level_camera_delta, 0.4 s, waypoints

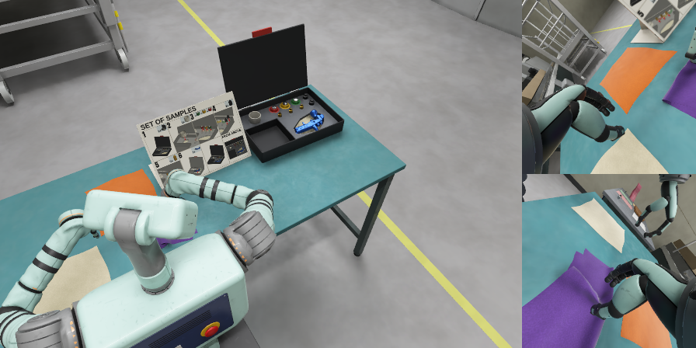R -369 1119 759, 0 100 -1, -94 0 -34, 45, tips 13 10 105, 18 68 105, 3 68 105. L -564 1048 675, 0 100 0, 40 0 -92, 30, tips 13 -18 104, 18 -60 105, 3 -61 105. Base. Camera 1180, 0 75 66, 100 0 0

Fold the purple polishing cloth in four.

R511493513500531500493t500506500i500496500m500498500 L513514512501497500499t500500500i501500500m500501500
